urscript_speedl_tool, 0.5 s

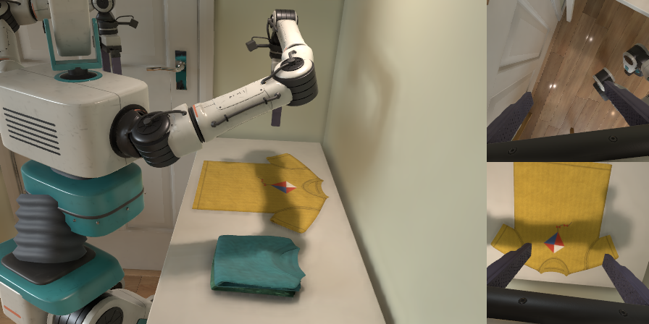R 114 402 1111, 0 100 0, 6 0 100, 128. L -416 393 1294, 1 100 0, 51 -1 -86, 128. Base. Camera 630, 2 45 89, 100 -5 0

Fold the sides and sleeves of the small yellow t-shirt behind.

speedl(in_tool([-0.002, -0.002, 0.000, 0.00, 0.00, 0.00]), a=5) # right
rq_move(0) # right
speedl(in_tool([0.002, 0.002, 0.000, 0.00, 0.00, 0.00]), a=5) # left
rq_move(0) # left
set_base([0.006, 0.000, 0.072])
